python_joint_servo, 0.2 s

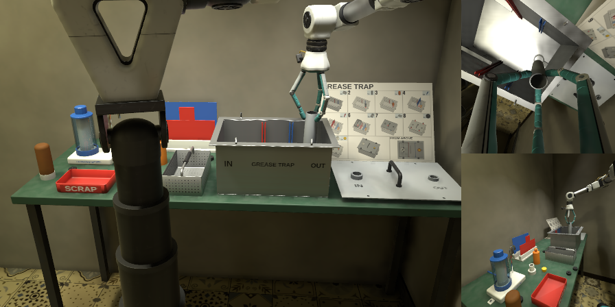R joints 79 100 -97 103 -92 72 -71, 318 -540 228, 0 1 -100, -27 -96 0, 34, tips 0 -22 198, 20 12 199, -20 12 199. Torso joints 481. Base. Camera -801 -38 610, 90 -19 -39, -22 -98 -1
arm.servo_j([1.383, 1.749, -1.699, 1.797, -1.610, 1.260, -1.248])
arm.gripper.move(0.034)
arm.move_thumb(0.000, -0.022, 0.198)
arm.move_index(0.020, 0.012, 0.199)
arm.move_middle(-0.020, 0.012, 0.199)
torso.move(0.481)
base.move(0.000, 0.000, 0.000)

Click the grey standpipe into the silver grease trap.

arm.servo_j([1.316, 1.704, -1.771, 1.749, -1.626, 1.116, -1.245])
arm.gripper.move(0.019)
arm.move_thumb(0.000, -0.008, 0.194)
arm.move_index(-0.007, -0.001, 0.188)
arm.move_middle(0.006, -0.001, 0.189)
